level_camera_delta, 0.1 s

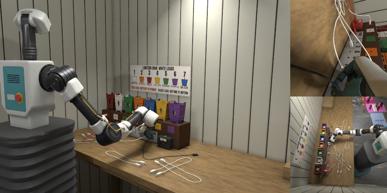R 36 488 1565, 44 77 47, -74 1 67, 0, tips 16 35 124, 18 56 125, 6 44 68, -10 40 60, -21 40 55. Base. Camera 530, 0 14 99, 100 0 0

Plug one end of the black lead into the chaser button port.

R501500501500500500501t502523491i502477490m500500497r500500497l500500499 B500500500
